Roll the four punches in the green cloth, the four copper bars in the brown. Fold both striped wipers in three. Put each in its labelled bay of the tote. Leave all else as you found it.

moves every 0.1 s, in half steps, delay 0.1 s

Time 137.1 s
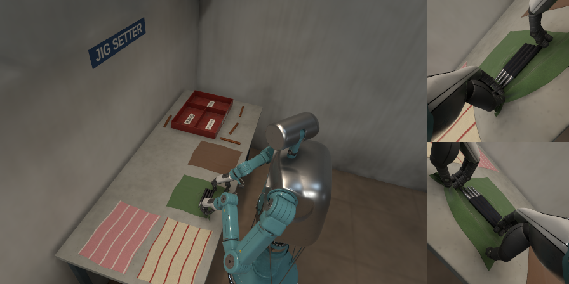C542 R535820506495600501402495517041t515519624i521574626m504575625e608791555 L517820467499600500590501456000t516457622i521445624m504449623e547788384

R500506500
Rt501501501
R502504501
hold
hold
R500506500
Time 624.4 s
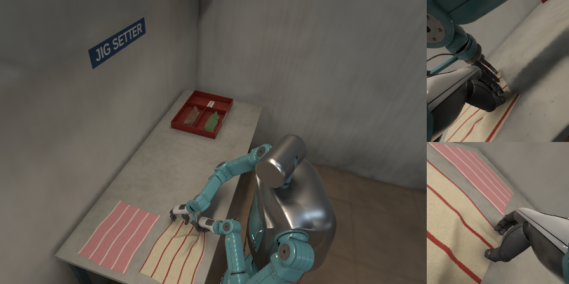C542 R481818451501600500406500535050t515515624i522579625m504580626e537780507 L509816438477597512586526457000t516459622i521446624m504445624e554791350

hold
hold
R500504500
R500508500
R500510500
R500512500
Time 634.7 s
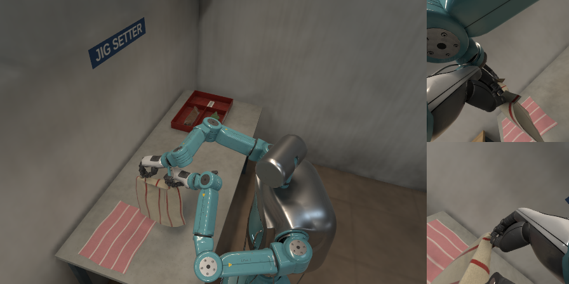C542 R445727448471595509409469529000t517543623i522555625m504552623e513705502 L474728438462590520581543460000t516459622i521446624m504445624e513729353

R444496515500496500500 L445498518500496500500
R444498515 L446498519502496501500
R446498514500496503500 L447498518500496503500
R457498510500496503500 L460500513
R473498506 L475500507502498501500
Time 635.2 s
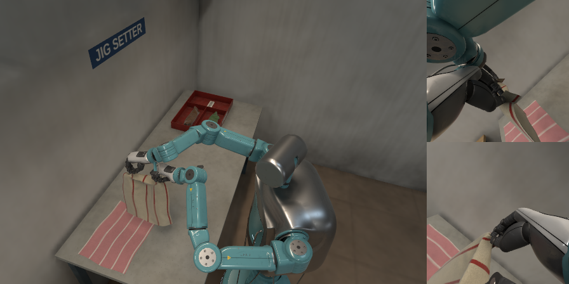C542 R431727452470595509409469526000t517543623i522555625m504552623e511706498 L460727442461590518582543462000t516459622i521446624m504445624e513727360

R489500501 L489500504
hold
hold
hold
L500500500
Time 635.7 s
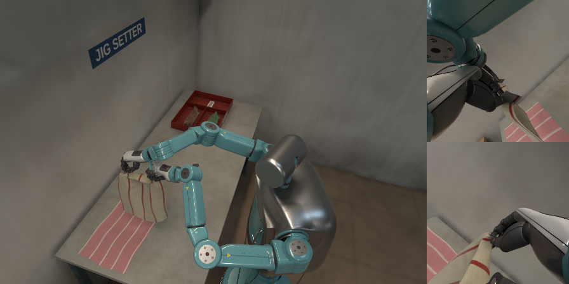C542 R427726452470595508409468525000t517543623i522555625m504552623e511707496 L456727444461590519582543463000t516459622i521446624m504445624e513727361

hold
hold
hold
hold
hold
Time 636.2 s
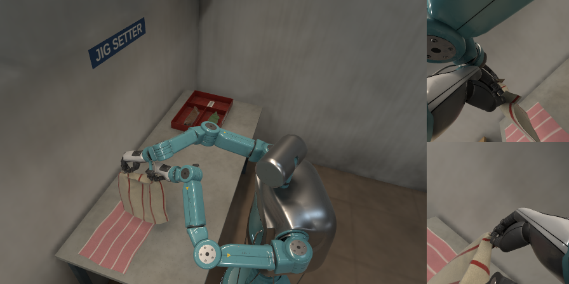C542 R427726452469595508409468525000t517543623i522555625m504552623e511707496 L456727444461590519582543463000t516459622i521446624m504445624e513727361

hold
hold
hold
hold
hold
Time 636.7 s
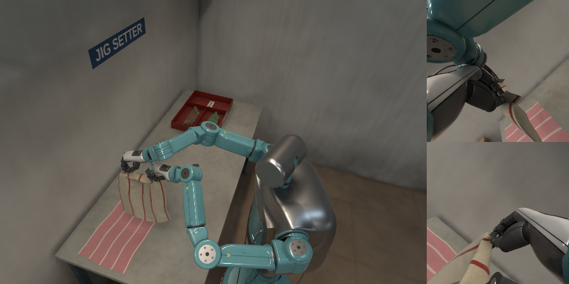C542 R427726452469595508409468525000t517543623i522555625m504552623e511707496 L456727444461590519582543463000t516459622i521446624m504445624e513727361

hold
hold
hold
hold
hold
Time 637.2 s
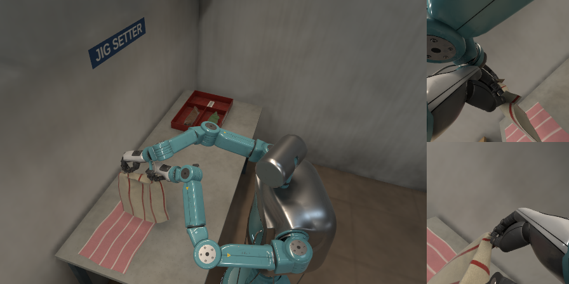C542 R427726452469595508409468525000t517543623i522555625m504552623e511707496 L456727444461590519582543463000t516459622i521446624m504445624e513727361

hold
hold
hold
hold
hold
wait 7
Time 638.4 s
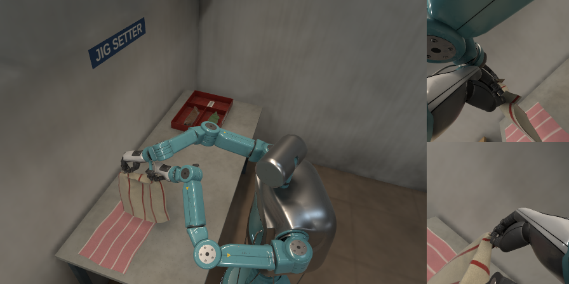C542 R427726452469595508409468525000t517543623i522555625m504552623e511707496 L456727444461590519582543463000t516459622i521446624m504445624e513727361

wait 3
B499498500
B498493500
B497489500
B496484499
B494480499
B493476499
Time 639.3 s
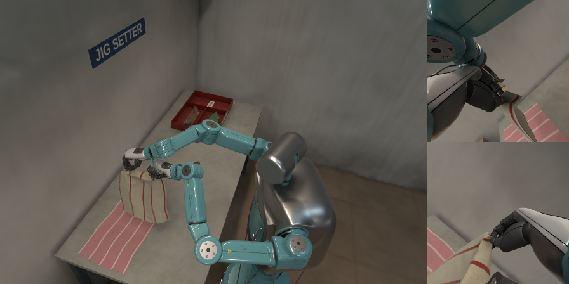C542 R428726457470595509409468525000t517543623i522555625m504552623e512707501 L457727448461590519582543462000t516459622i521446624m504445624e514727366

B492472499
B491468499
B490465499
R500500503 B489461498
B487457498
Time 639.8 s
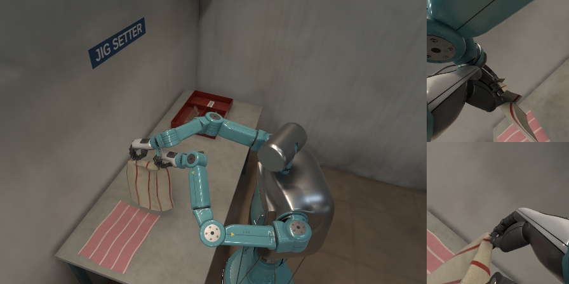C542 R432727474470595509409468526000t517543623i522555625m504552623e516707518 L461727465461590519582543462000t516459622i521446624m504445624e517727383

B486453498
B486450498
B485448498
B484445498
B483442498
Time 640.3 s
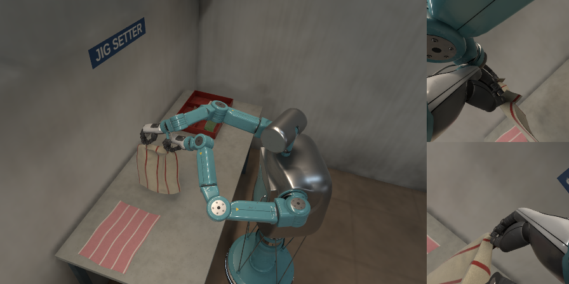C542 R439727502470595509409468526000t517543623i522555625m504552623e523707545 L468727492461590519581543462000t516459622i521446624m504445624e524727410

B482439498
B482437498
B481435498
B481433497
B480432497
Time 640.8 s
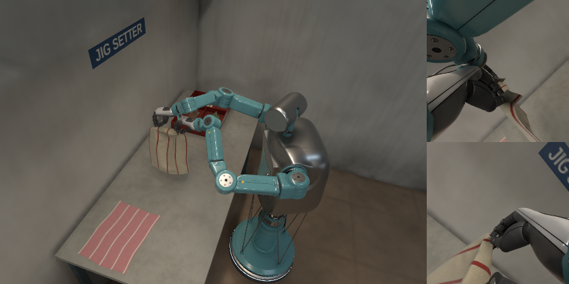C542 R448727537470595509409468527000t517543623i522555625m504552623e533707580 L477727528461590520581543461000t516459622i521446624m504445624e532727444

B480431497
B480430498
B479429498
B479428497
B479428497
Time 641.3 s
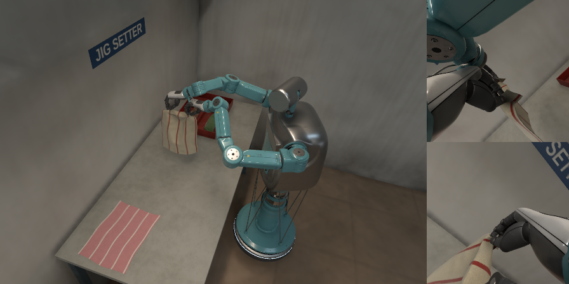C542 R458727578470595509409468528000t517543623i522555625m504552623e544707619 L488727568461590520581543460000t516459622i521446624m504445624e542727484

B479429497
B479429498
B480429498
B480430497
B480432497
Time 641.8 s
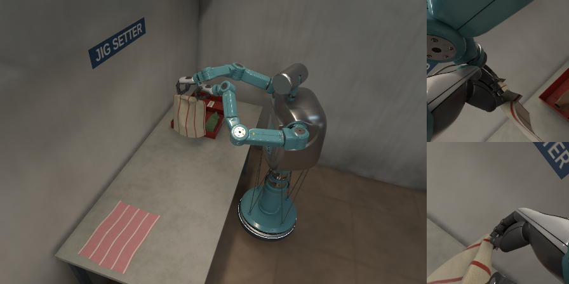C542 R470726619470595510410468529000t517543623i522555625m504552623e556707660 L499727609461590520580544459000t516459622i521446624m504445624e552727524

B480433497
B481434498
B482436498
B482439498
B483441498
